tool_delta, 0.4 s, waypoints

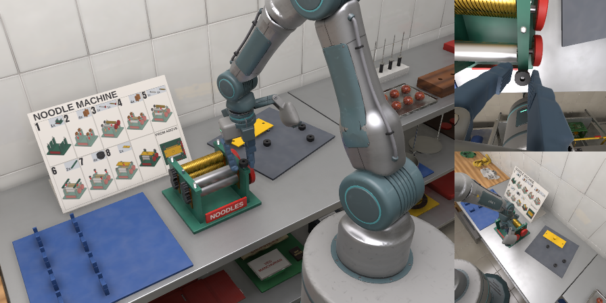R 15 784 1067, 8 100 3, 95 -9 29, 32. Base. Camera 928, -3 57 82, 100 5 0

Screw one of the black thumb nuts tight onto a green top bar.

R499499499500499513468 B500500500
